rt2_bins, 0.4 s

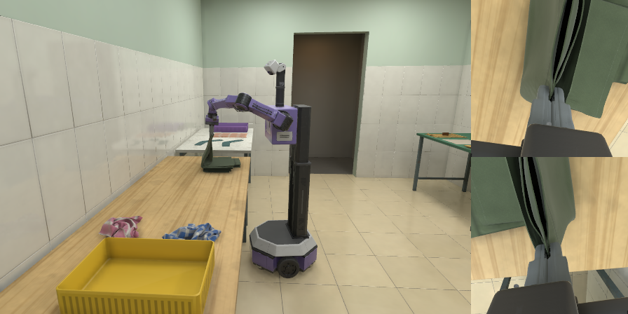R 545 -165 252, 8 7 -99, 100 2 8, 4. L 543 -24 252, 8 -7 -99, -100 -2 -8, 4. Base. Camera 478 2158 616, -5 -97 -24, -100 5 -1

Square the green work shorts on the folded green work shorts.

0 80 127 98 128 119 128 255 80 127 98 129 119 128 255 128 128 128
